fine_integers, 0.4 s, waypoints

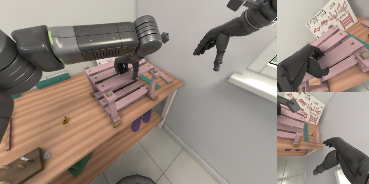R 467 -328 1088, 0 0 -100, 100 0 0, 96, tips 15 -12 123, 21 106 124, 4 106 125, -13 107 122, -28 104 102. L 551 -51 987, 5 0 -100, -88 -48 -4, 47, tips 16 -17 124, 21 -79 126, 5 -78 125, -12 -79 122, -27 -73 109. Base. Camera 164 -17 1263, 69 -14 -71, -17 -99 3
46707,-32817,108807,22210,22194,22,9600,1496,-1205,12306,2111,10565,12424,396,10633,12532,-1254,10668,12163,-2814,10436,10223,55073,-5065,98678,-26805,15865,-605,4708,1571,-1660,12392,2121,-7919,12565,460,-7817,12459,-1237,-7857,12166,-2736,-7340,10889,0,0,0

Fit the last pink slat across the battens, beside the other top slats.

46663,-32840,108797,22205,22191,23,9600,1492,-1200,12307,2113,10562,12425,393,10631,12533,-1256,10666,12164,-2815,10434,10224,54894,-5122,98929,-26791,15861,-584,5887,1570,-1047,12390,2124,-8386,12564,464,-8576,12521,-1235,-8417,12164,-2739,-8337,10890,1,15,-5
